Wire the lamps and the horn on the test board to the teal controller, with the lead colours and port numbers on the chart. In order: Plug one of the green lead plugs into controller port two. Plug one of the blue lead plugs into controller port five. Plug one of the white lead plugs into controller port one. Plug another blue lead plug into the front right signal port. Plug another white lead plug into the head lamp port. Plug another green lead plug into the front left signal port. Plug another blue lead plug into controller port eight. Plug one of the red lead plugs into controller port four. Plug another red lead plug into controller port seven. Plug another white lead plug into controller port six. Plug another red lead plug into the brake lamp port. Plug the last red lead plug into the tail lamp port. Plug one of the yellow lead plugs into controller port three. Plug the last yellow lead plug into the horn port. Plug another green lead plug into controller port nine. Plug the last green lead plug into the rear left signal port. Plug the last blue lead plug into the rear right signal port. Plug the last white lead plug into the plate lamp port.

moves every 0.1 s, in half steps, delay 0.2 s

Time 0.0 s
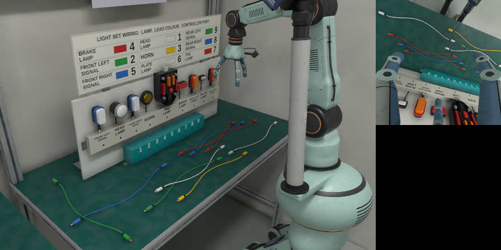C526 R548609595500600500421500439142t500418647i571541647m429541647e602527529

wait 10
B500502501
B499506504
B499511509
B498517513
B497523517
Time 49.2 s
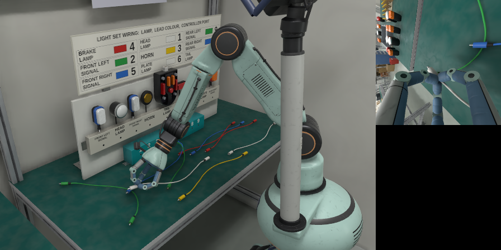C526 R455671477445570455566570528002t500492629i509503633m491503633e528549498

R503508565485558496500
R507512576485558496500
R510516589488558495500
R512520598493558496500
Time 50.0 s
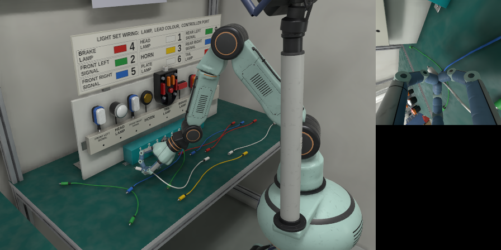C526 R456676511427568499561565454002t500492629i509503633m491503633e529551504

R506524593502530501500
R499522577502522501500
R495518553503512500500
R493512533503506500500
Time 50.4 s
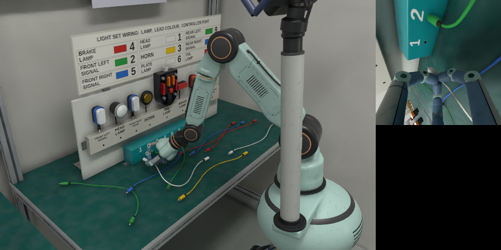C526 R459682534430568519545563437002t500492629i509503633m491503633e528556511

R494506516
R496502505502502501500
hold
R501500498
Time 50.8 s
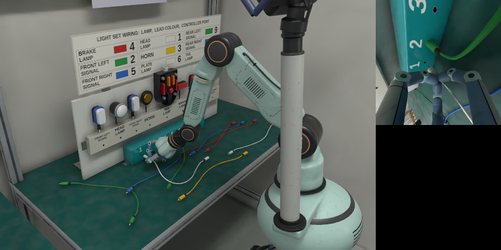C526 R458684543431568524541564435002t500492629i509503633m491503633e526559515

R500500500
R496500502500500497500
R492500506497500495500
R491498508497500495500
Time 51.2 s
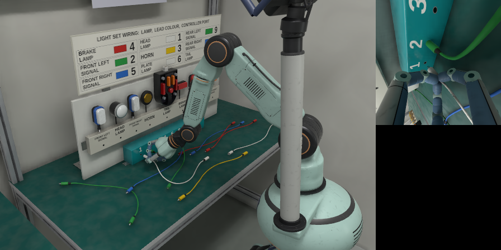C526 R458684543431568525540565435002t500492629i509503633m491503633e526560515

R491498508
R492498506
R492500506
R491500508
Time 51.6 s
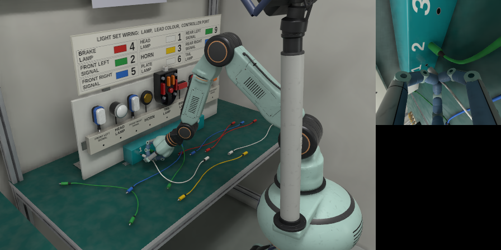C526 R456684544433570524542562434002t500492629i509503633m491503633e526559515

R491500508
R490500510
R485500511
R484500513
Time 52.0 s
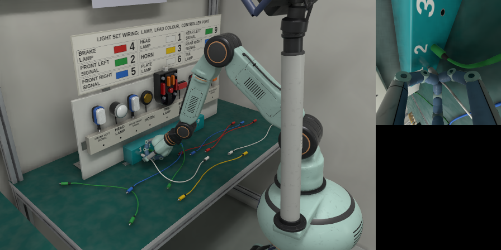C526 R455684545433570523542562434002t500492629i509503633m491503633e526560515

R483500514t500502499
R480500515
R499502502500500500500
R503502497
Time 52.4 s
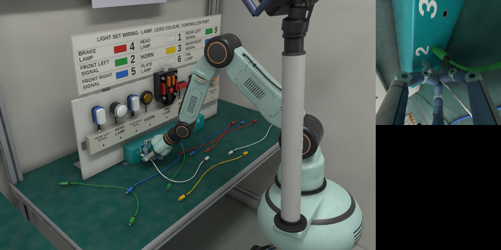C526 R454684546433571523542562434002t500493629i509505633m490505633e526560515

hold
Ri489495492
hold
hold
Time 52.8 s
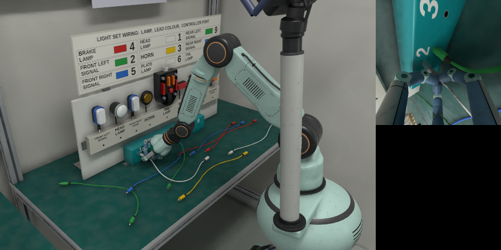C526 R453684546433571523542562434002t500493629i509503633m490504633e526560515

R504500495
R509500492
R509500492t500503499m511496492
hold
Ri489496492
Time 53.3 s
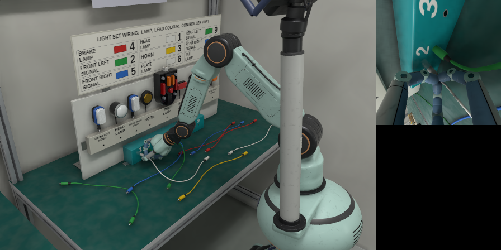C526 R454684546433571523542562434001t500492630i508502633m491502633e526560515

hold
R504500498
R507500495t500500499i494499495m506499495
R509500492t500493502i503504498m497504498
R512500492t500488502i509508499m491507499
R513498490t500489503i510509500m489508501
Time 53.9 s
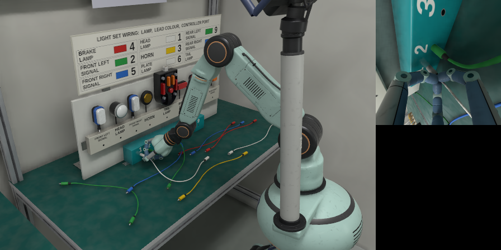C526 R455684545433571523542562434001t500492630i508502633m492503633e526560515

R512496492m492505502
R513494490
R522486489i501501500
R527474486500498500500
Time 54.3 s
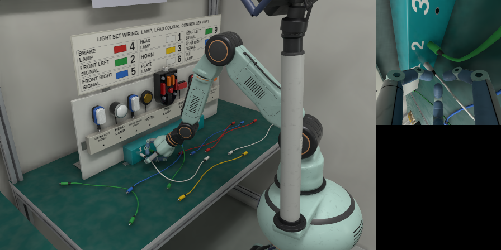C526 R457684543433571523542562434023t500480633i517510632m483509632e527558514

R536462473500492500500
R540458458501482498500
R533462447503466500500
R524470442506452499500
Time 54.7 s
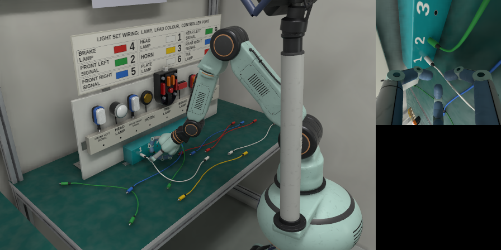C526 R463679539433571522544562435025t500479633i518511632m482510633e532552512

R513480446507446501500
R506488453507444501500
R499492457507444501500
R495494462509444502500
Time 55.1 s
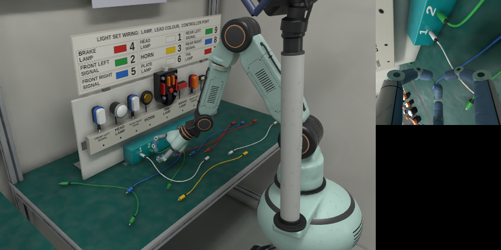C526 R469672527429570503562564455025t500479633i518511632m482510633e539546510

R491498467509444502500
R486500470510444500500
R483504473513444500500
R482506475516446500500
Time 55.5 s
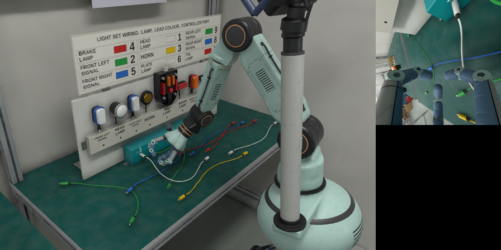C526 R468670518431570481573567484025t500479633i518511632m482510633e539546512

R479508478516446500500
R478508479517446498500
R477512481517446498500
R473516483520448498500
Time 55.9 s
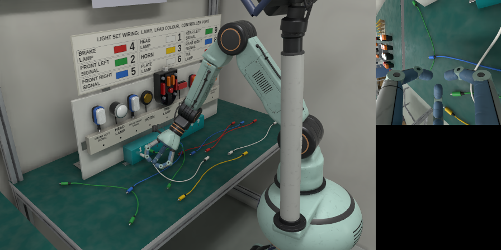C526 R464671512446574460570566527025t500479633i518511632m482510633e535550513

R470520483520452498500
R469524484520456498500
R469530487517464498500
R472536487511472499500
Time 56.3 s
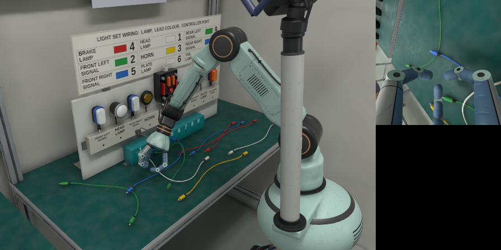C526 R459675507464581454554558561025t500479633i518511632m482510633e528555512

R479534491504484498500
R488526493
R495514496
hold
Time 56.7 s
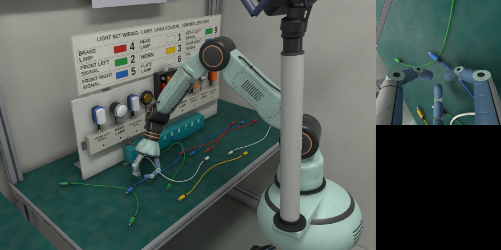C526 R454682505475586455540552576025t500479633i518511632m482510633e521563511

hold
R488504490
R475510480
R471516476501502498500
